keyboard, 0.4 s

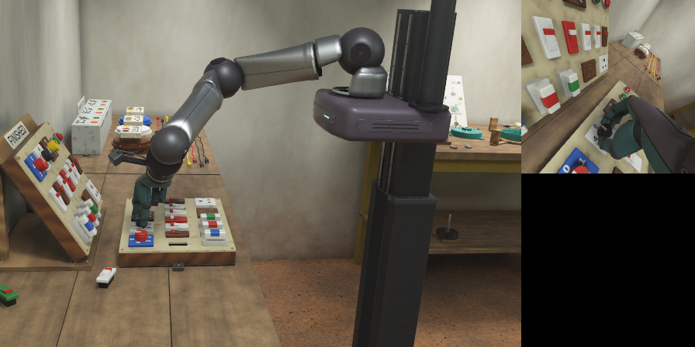R -244 494 1242, -9 100 -2, -36 -2 93, 18, tips 15 28 124, 24 62 126, 6 61 125, -10 43 56, -22 42 51. Base. Camera 559, 2 28 96, 100 -6 0

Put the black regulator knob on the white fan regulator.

> a1 r1 z8 thumb -2 -18 3 index 2 13 3 middle -1 9 2
